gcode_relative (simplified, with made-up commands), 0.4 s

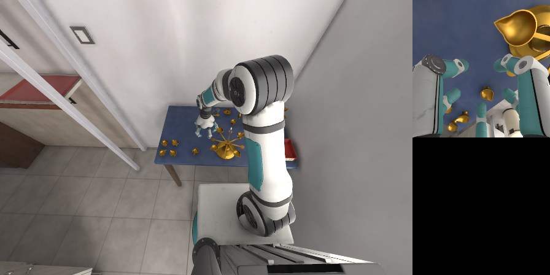R 528 182 136, 1 -1 -100, -97 23 -1, 72, tips 0 -44 147, 42 -13 147, 26 35 146, -25 35 147, -42 -14 147. Base. Camera 13 187 845, 55 -1 -84, -1 -100 0

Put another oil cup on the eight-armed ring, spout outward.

G91 G1 X-63.9 Y52.8 Z-37.2 A-0.1 B0.3 C4.8 S71.3
